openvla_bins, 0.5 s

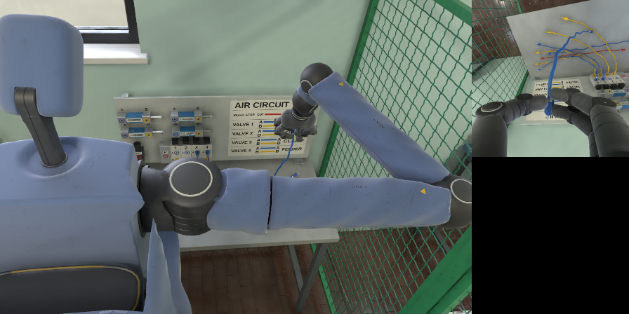R 204 -85 1277, 1 30 95, -99 -10 4, 3, tips 0 -16 158, 15 8 161, -15 13 161. Base. Camera 1289, 5 -74 -68

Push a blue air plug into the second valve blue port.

117 90 96 143 100 102 0 128 130 126 128 126 127 128 126 127 128 128 128
